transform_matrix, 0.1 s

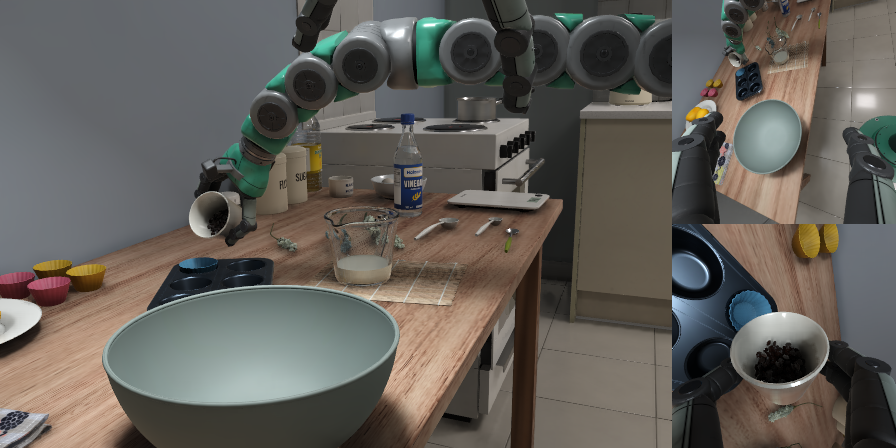R 1009 -310 865, 60 -20 -77, 69 -36 63, 62, tips 0 -43 145, 12 37 146, -12 36 146. L 584 176 1106, 31 -67 -68, -93 -8 -35, 126, tips 0 75 145, 12 -74 147, -12 -74 147. Camera 495 621 1098, 31 -92 -23, -95 -31 -3
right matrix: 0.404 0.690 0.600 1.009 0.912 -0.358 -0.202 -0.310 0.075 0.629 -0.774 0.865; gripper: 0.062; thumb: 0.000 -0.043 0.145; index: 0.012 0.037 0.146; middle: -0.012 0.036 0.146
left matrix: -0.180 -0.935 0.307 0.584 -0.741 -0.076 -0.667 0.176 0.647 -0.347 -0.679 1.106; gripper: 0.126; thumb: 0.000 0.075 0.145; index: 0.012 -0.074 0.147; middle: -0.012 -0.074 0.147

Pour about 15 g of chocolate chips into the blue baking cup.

right matrix: 0.411 0.685 0.602 1.021 0.910 -0.347 -0.227 -0.319 0.053 0.641 -0.766 0.862; gripper: 0.048; thumb: 0.000 -0.024 0.142; index: 0.012 0.023 0.144; middle: -0.012 0.021 0.144
left matrix: -0.179 -0.935 0.306 0.584 -0.741 -0.076 -0.667 0.176 0.647 -0.346 -0.679 1.106
